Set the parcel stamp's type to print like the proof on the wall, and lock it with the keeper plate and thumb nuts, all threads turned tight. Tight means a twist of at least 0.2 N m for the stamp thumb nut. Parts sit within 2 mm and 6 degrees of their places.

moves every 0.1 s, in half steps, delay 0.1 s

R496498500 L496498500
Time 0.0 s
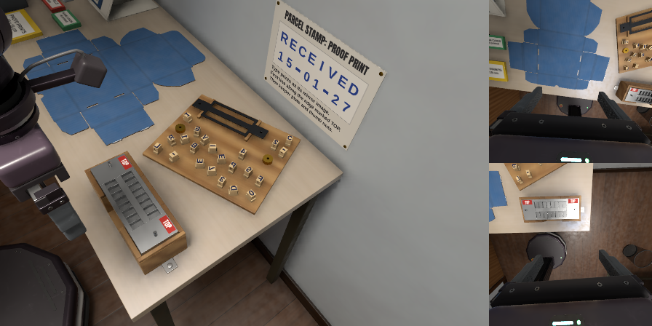C552 R451591304500600500565500424110e409509241 L415588424500600500565500424110e339513408

B502497501
B509489505
B517479510
L507504499 B525469515
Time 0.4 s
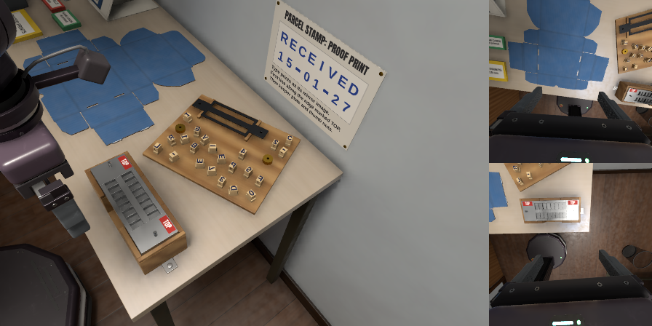C552 R453591305500600500566500425110e412509241 L416588425500600500566500425110e341513408

B531461519
B536456521
R500500496 B538453522
B539453523
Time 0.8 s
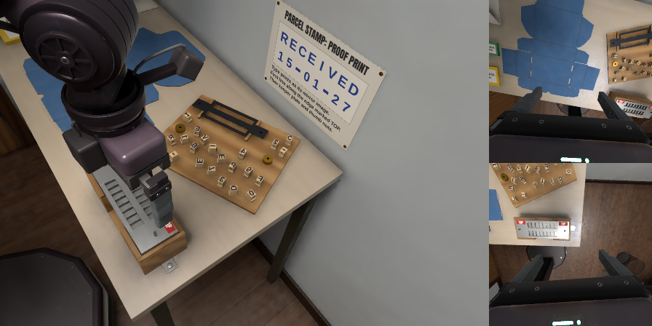C552 R478592309499600500570500429110e436509243 L433589426500600500570500428110e357513405

B537456522
B533460519
B527467516
B520475512
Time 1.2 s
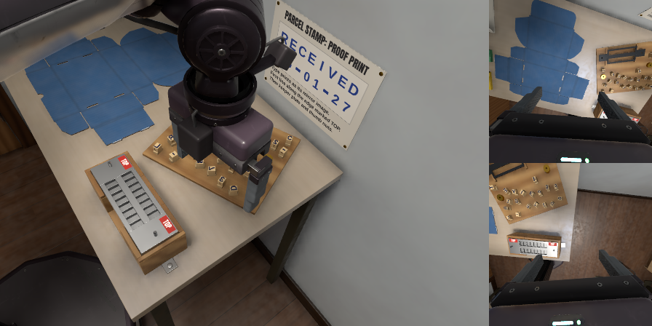C552 R500592314499600500574500433110e465509246 L449589428499600500574500433110e375513403

B511485507
L490496498
hold
hold
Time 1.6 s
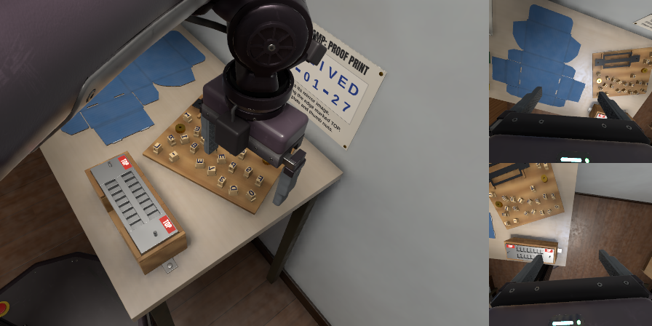C552 R509592316499600500576500435110e476509247 L455588429499600500576500434110e381513402

hold
hold
R504502500
hold
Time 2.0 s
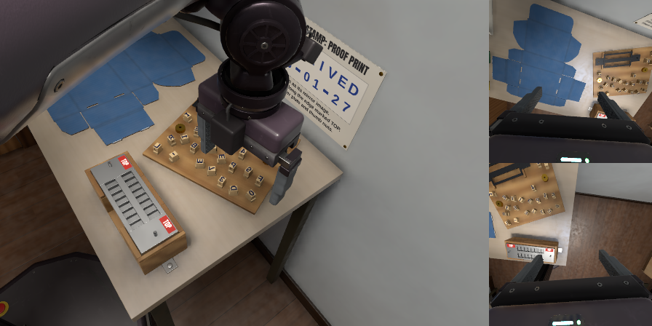C552 R508592316499600500576500434110e476509247 L454588429500600500575500434110e382513402

hold
hold
hold
L489500510500496500500
